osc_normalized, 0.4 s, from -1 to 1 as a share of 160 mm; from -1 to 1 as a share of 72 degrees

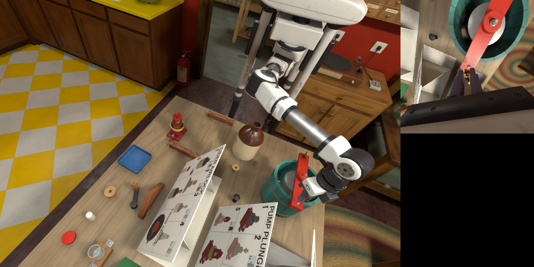R 834 187 1020, 0 0 -100, -54 84 0, 14. Base. Camera 1208 -118 1613, -62 -14 -77, -35 93 11

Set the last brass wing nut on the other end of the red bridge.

[-0.003, 0.013, -0.050, 0.000, 0.000, 0.000, 1.00, 0.000, 0.000, 0.000]
